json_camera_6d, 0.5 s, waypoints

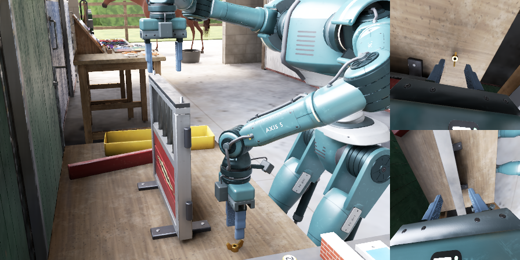R -79 -161 1022, 1 95 31, 97 -9 24, 63. L 92 223 915, 1 95 30, 25 28 -93, 48. Base. Camera 552, -1 -95 -30
{"right": {"position": [-0.079, -0.161, 1.022], "rotation": [-0.251, -0.299, 0.921, 0.968, -0.088, 0.235], "gripper": 0.063}, "left": {"position": [0.092, 0.223, 0.915], "rotation": [0.969, -0.087, 0.233, 0.248, 0.285, -0.926], "gripper": 0.048}, "base": [0.000, 0.000, 0.000]}

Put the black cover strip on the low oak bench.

{"right": {"position": [-0.076, -0.119, 1.037], "rotation": [-0.251, -0.299, 0.921, 0.968, -0.088, 0.236], "gripper": 0.063}, "left": {"position": [0.092, 0.223, 0.915], "rotation": [0.969, -0.087, 0.233, 0.248, 0.285, -0.926], "gripper": 0.048}, "base": [0.000, 0.000, 0.000]}
